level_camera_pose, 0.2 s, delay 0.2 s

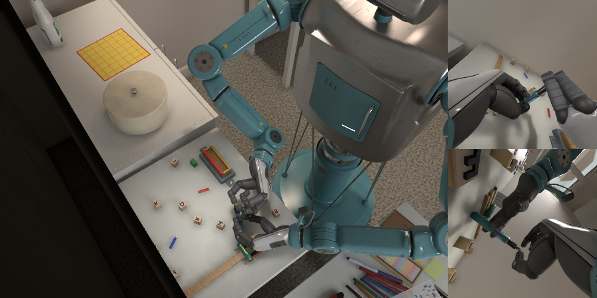R 7 903 414, -83 7 -56, 52 -27 -81, 5, tips 18 32 106, 18 61 108, 6 44 68. L 32 974 408, -64 23 73, 70 -20 68, 8, tips 13 -40 122, 25 -61 126, 7 -64 126. Base. Camera 1020, -1 84 55, 100 2 0
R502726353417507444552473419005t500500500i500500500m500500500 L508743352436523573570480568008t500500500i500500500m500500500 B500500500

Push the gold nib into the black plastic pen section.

R502726353417507444552473419004t499501500m500500505 L508744352436524573570479568000t502478489i498512496m499515494
